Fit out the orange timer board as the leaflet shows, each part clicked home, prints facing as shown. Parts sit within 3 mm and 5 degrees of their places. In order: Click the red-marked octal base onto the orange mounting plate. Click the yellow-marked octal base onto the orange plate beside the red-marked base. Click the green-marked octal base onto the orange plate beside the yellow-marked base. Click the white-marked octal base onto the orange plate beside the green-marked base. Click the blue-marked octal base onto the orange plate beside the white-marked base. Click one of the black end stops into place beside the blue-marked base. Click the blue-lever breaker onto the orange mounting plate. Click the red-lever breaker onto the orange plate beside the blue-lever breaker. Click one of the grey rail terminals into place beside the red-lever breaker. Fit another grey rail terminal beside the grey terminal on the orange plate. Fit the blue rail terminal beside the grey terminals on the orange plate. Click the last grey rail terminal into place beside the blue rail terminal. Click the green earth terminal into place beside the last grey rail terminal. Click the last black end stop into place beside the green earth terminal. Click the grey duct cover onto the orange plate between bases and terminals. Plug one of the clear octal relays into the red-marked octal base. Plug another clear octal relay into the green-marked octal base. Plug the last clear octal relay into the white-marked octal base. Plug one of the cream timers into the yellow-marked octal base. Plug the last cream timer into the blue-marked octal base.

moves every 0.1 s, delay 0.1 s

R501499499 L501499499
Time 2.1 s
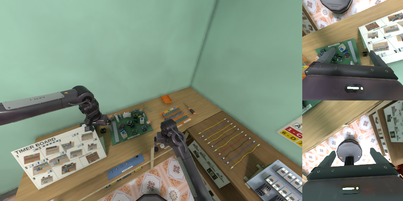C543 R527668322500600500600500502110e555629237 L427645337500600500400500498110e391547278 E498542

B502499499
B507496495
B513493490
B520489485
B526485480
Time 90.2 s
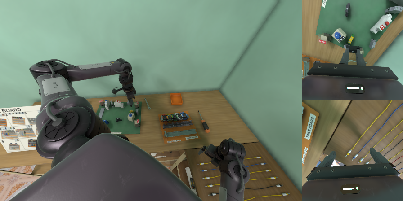C548 R587666279500600500572500431110e548627199 L470645373500600500460500592021e420553329 E543548

L540503515501503500500
Re501500503 L543503513501503500500e541495524
L546503512500503500500e545494523
L549501510500503500500e547496520
L551502506501503500500e548498516
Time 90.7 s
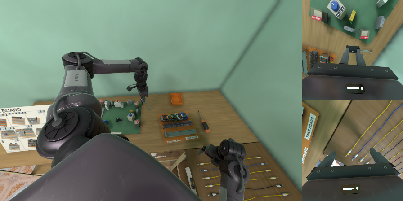C548 R587666279500600500572500431110e547627198 L494647381500600499465501594021e442551341 E543548

L554500505501503500500e550498514
L555500501500503500500e555499509
L556499498500504500500e556498505
L557497495501504499500e553499501
Re500500503 L557496491501504499500e553502497
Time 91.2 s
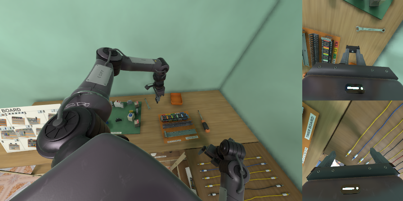C548 R587666278500600500572500431110e547626198 L524648383500600500471500596021e470550344 E543548

L554496488500504500500e553503494
L552494486500504500500e551503490
L550493484501504500500e549501486
L547494482501504500500
L543493481500504500500
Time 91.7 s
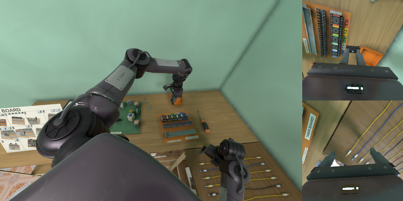C548 R586666279500600500572500431110e546627199 L555645375500600500479500598021e495550338 E543548

L539494480500503500500
L534494481500503499500
L529494482500503499500
L524494484500502500500
L519495486501502500500
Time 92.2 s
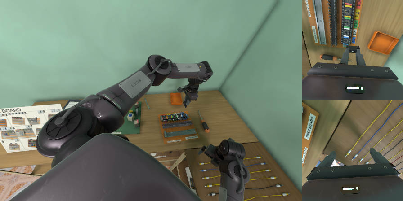C548 R586666279500600500572500431110e546627199 L572643367500600500484500599021e512552328 E543548

L516496487501502500500e520502483
L512496489
L509496491500501500500
L504498493
L501499496
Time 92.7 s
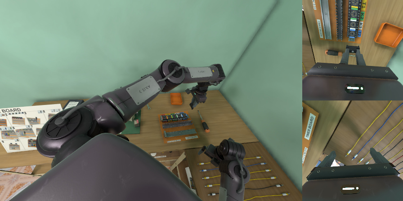C548 R586666279500600500572500431110e546627199 L581641361500600500487500599021e519553322 E543548

hold
hold
hold
hold
hold
L495499497
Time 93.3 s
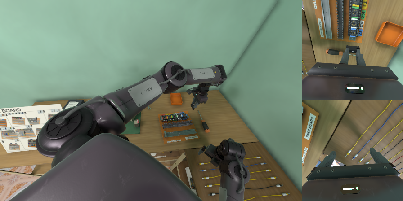C548 R586666279500600500572500431110e546627199 L581641361500600500487500599021e520553321 E543548

L494499497
hold
hold
L498499497
hold
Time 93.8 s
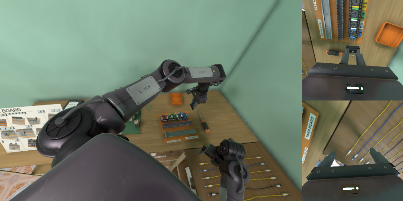C548 R586666279500600500572500431110e546627199 L580641361500600500487500599021e518552323 E543548

L496499498 B500500499
L492499501 B500500496
L488499504500498500500 B500500491
L484499507500497500500 B500500486
L481499507500497500500 B500500483
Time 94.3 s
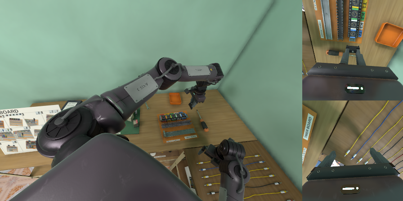C548 R586666279500600500572500431110e546627199 L576641363500600500484500599021e514551327 E543548

L481499507500497500500 B500500483
L483499506500497500500 B500500485
L487499504500498500500 B500500488
L492499501500499500500 B500500493
hold
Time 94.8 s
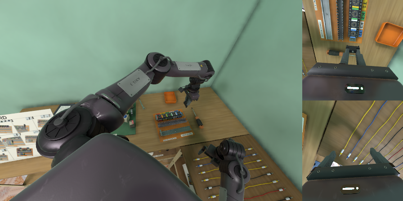C548 R586666279500600500572500431110e546627199 L569641367500600500480500598021e506550332 E543548

L498499499
hold
hold
hold
L499511498
L499525498
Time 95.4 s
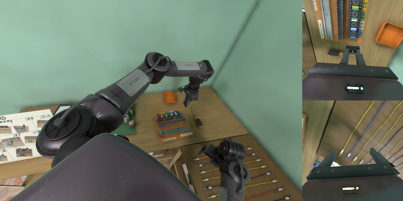C548 R586666279500600500572500431110e546627199 L569641367500600500480500598021e507551332 E543548

L500539498
L500546499
L500541498
L500530498
L499518498
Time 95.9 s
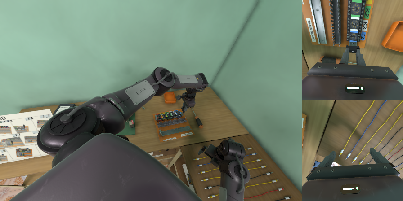C548 R586666279500600500572500431110e546627199 L570664367500600500480500598021e514566325 E543548

L499510498
hold
L497501497
L497499498
hold
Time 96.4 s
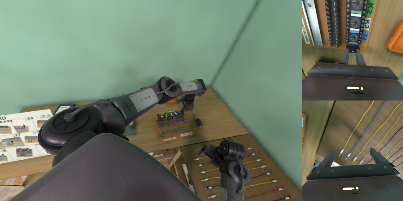C548 R586666279500600500572500431110e546627199 L570667367500600500480500598021e516569322 E543548

hold
hold
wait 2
L497498497
hold
hold
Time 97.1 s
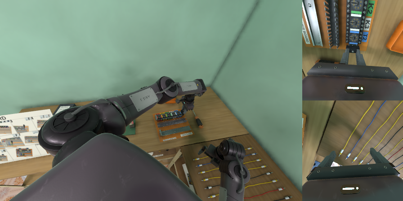C548 R586666279500600500572500431110e546627199 L570667367500600500480500598021e515569323 E543548

hold
L494500497
L492501496500499500500
L494502497
L496503497
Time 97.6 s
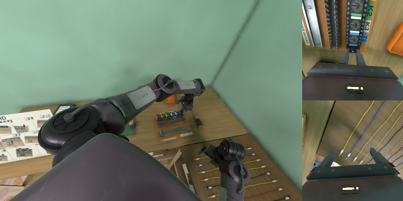C548 R586666279500600500572500431110e547627199 L568668367500600500479500598021e513568325 E543548

L498504497
L499504497
L499505498
L498507498
L498510497
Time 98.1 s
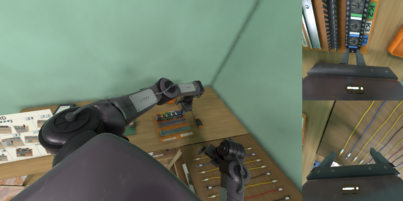C548 R587666279500600500572500431110e547627199 L569671367499600500479500598021e516571322 E543548

L498514497
L498514497
hold
hold
L498513497
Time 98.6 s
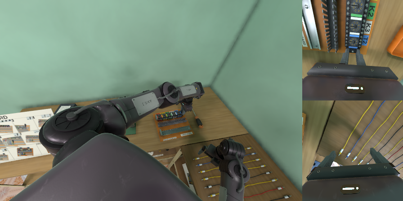C548 R587666280500600500572500431110e548627201 L569671368500600500479500598021e518573321 E543548

L498505497
L498497497
L498495497
hold
hold
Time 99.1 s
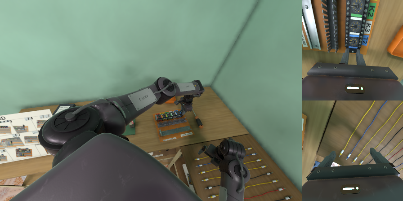C548 R586666278500600500572500431110e546627199 L568671366500600500479500598021e514570323 E543548

hold
L498495497500501499537
hold
L498495497500500500500
hold
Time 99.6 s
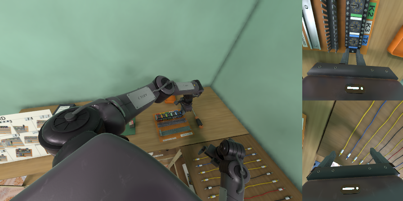C549 R586666278500600500572500431110e546627198 L568670366500600500479500598029e513570324 E543548

hold
hold
hold
hold
L498497498
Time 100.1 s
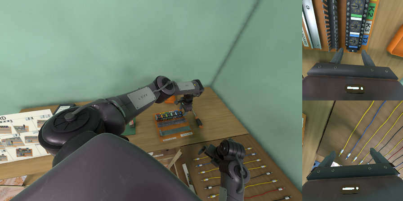C548 R586666279500600500572500431110e546627199 L568670366500600500479500598058e513570324 E543548

L499486498
L497473498
L486462500
L474459501e463466529
L460469502e453473527
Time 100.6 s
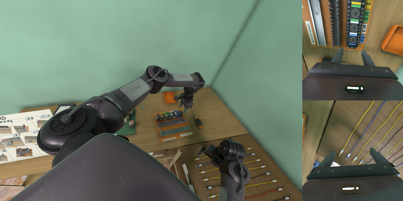C548 R586666279500600500572500431110e546627199 L563655367500600501479499598058e501558335 E543548

L448485502e447486523
L444495502e447493518
L444498503e449495512
L444499503e450497507
L445500502e452498503
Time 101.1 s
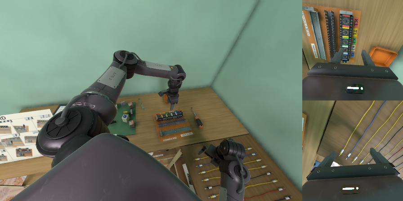C548 R587666279500600500572500431110e547627199 L531651370500600500479500598058e470552344 E543548

L445499502500499500500e453496499
L444499502
L445499503
L445500503
L445499503
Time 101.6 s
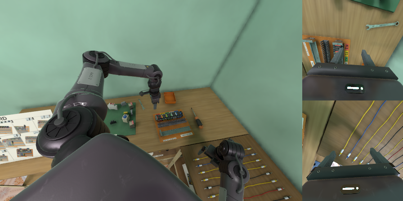C548 R587667279500600500572500431110e547627198 L501652372501600500479500598058e444552341 E543548

L444499502
L445499502
L445499502500499501500
L445499503
L445499503
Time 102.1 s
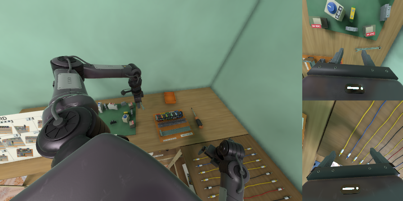C548 R587667279500600500572500431110e547627199 L471652375500600500478500598058e422553331 E543548

L445499503
L444499503e476506477
L445499503e480507478
L446499503e483506480
L446499503500499500500e486503482
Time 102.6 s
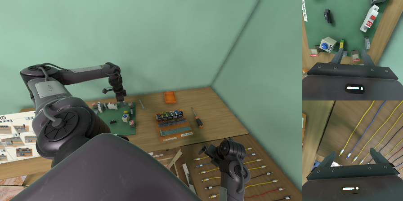C548 R587666279500600500572500431110e547627199 L443651377500600500478500598058e408555318 E543548

L445499502e489503485
L445499502e491502487
L445499503e495501493
L444499503e497501496
L448498503
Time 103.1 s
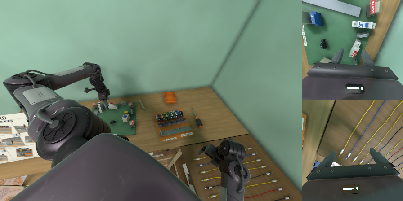C548 R587666279500600500572500431110e548627199 L413652380501600500477500597058e404556312 E543548

L455499501
L467498501
L479499500
L488499500
L495499499
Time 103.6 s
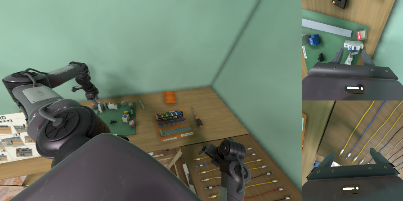C548 R588666279500600500572500431110e548627199 L396651381500600500477500597058e404555312 E543548

hold
L500499498
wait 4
L502499499
L503499500
hold
